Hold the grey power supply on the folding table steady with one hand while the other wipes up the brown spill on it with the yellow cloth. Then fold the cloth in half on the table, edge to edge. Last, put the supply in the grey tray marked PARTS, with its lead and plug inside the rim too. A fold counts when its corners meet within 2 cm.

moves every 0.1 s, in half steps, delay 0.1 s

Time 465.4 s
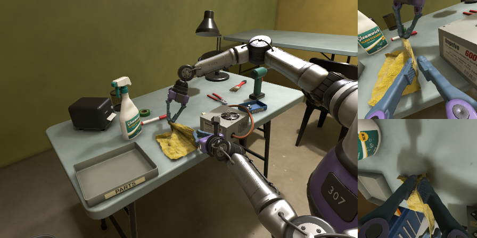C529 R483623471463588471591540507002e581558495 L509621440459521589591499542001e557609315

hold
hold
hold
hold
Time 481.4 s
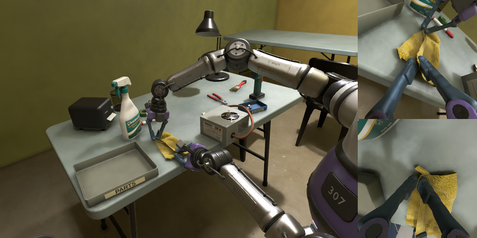C529 R466634454481597485592523533002e553555468 L490632425444537574534429562001e564622317

hold
hold
hold
hold
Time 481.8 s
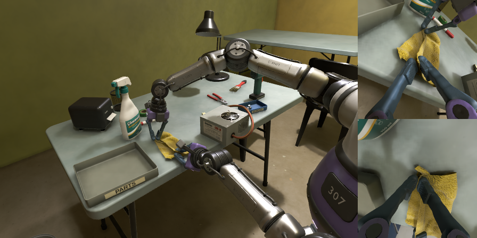C529 R466634454481597485592523533002e553555468 L490632425444537574534429562001e564622317

hold
hold
hold
hold
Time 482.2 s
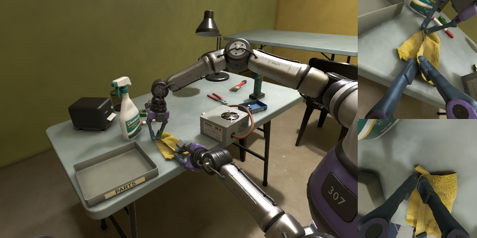C529 R466634454481597485592523533002e553555468 L490632425444537574534429562001e564622317

hold
hold
hold
hold
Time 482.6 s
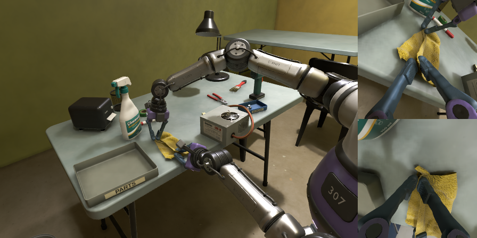C529 R466634454481597485592523533002e553555468 L490632425444537574534429562001e564622317

hold
hold
hold
hold
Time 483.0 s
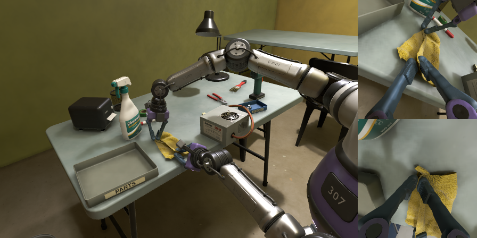C529 R466634454481597485592523533002e553555468 L490632425444537574534429562001e564622317

hold
hold
hold
hold
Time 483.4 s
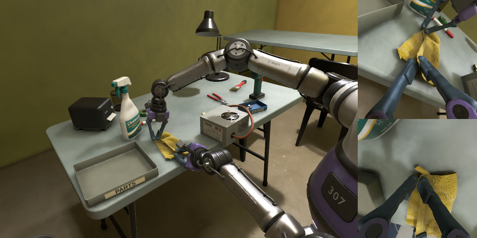C529 R466634454481597485592523533002e553555468 L490632425444537574534429562001e564622317

hold
hold
hold
hold
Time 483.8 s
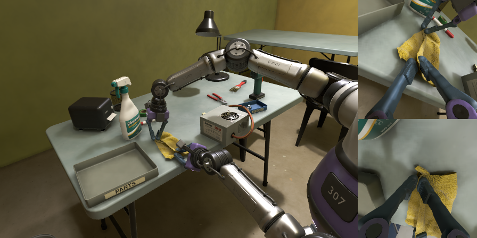C529 R466634454481597485592523533002e553555468 L490632425444537574534429562001e564622317

hold
hold
hold
hold
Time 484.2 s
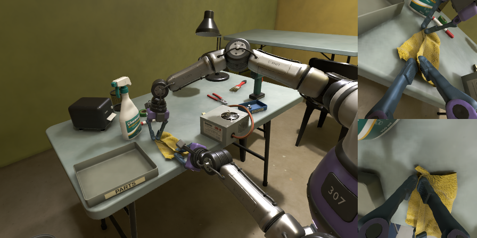C529 R466634454481597485592523533002e553555468 L490632425444537574534429562001e564622317

hold
hold
hold
hold
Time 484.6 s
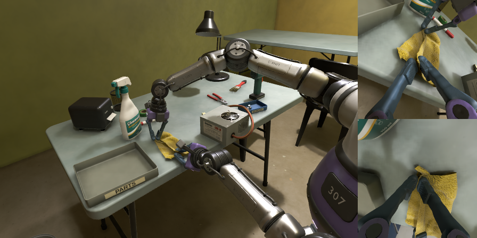C529 R466634454481597485592523533002e553555468 L490632425444537574534429562001e564622317

hold
hold
hold
hold
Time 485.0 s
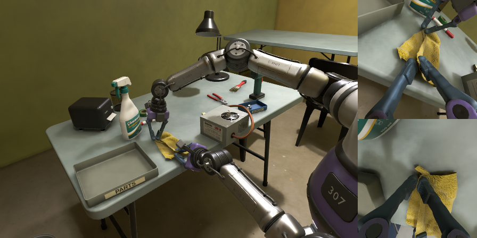C529 R466634454481597485592523533002e553555468 L490632425444537574534429562001e564622317

hold
hold
hold
hold
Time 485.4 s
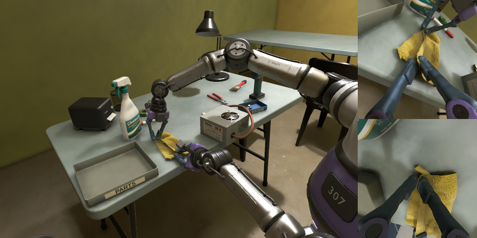C529 R466634454481597485592523533002e553555468 L490632425444537574534429562001e564622317

hold
hold
hold
hold
